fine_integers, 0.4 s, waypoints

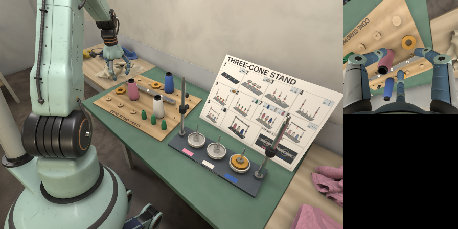R 405 285 919, -1 0 -100, 90 43 -1, 68, tips 0 -42 146, 36 21 146, -37 21 146. Base. Camera -157 -409 1397, 62 42 -66, 55 -84 -1
40529,28467,91919,-16743,-26525,133,6774,0,-4152,14624,3623,2097,14612,-3678,2074,14614,0,0,0

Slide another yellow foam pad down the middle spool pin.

41832,31069,84086,-16829,-26496,-2,6792,0,-4164,14623,3605,2093,14614,-3668,2059,14617,-6,-11,0
